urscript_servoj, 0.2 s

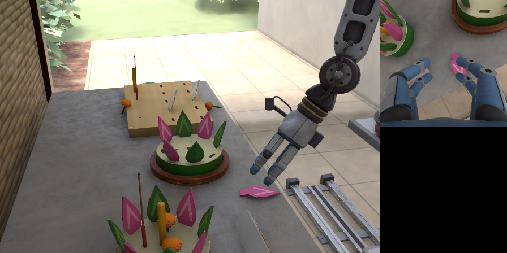R joints -27 21 138 -116 20 -98, 750 153 907, 56 -5 -83, -46 -85 -25, 50, tips 18 -33 146, 18 33 146, -18 33 147, -18 -33 147. Torso joints 392. Base. Camera 1043 886 1379, -16 -89 -43, -98 18 -2
servoj([-0.4782, 0.3711, 2.4086, -2.0214, 0.3463, -1.7059])
rq_move(154)
set_thumb([0.018, -0.033, 0.146])
set_index([0.018, 0.033, 0.146])
set_middle([-0.018, 0.033, 0.147])
set_ring([-0.018, -0.033, 0.147])
set_torso([0.392])
set_base([0.000, 0.000, 0.0000])

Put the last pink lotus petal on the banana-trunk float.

servoj([-0.4734, 0.3976, 2.4590, -2.2661, 0.4372, -1.7188])
set_middle([-0.018, 0.032, 0.147])
set_ring([-0.018, -0.032, 0.147])
